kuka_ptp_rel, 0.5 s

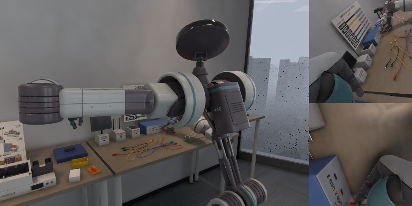R joints 46 26 -1 84 54 -78 138, 845 -336 848, 72 66 -21, -17 -13 -98, 0, tips 24 44 153, 25 68 155, 9 56 78. L joints 55 95 -35 108 126 -50 -52, 593 487 1090, 14 -10 -98, -60 78 -17, 9, tips 21 -38 153, 24 -79 155, 8 -54 93. Torso joints 480. Base. Camera -573 737 1425, 81 -55 -18, -56 -83 0

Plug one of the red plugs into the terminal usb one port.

R: PTP_REL {A1 0.08, A2 -0.23, A3 -0.16, A4 -0.30, A5 -0.19, A6 0.25, A7 -0.10}
L: GRIP(8.9)
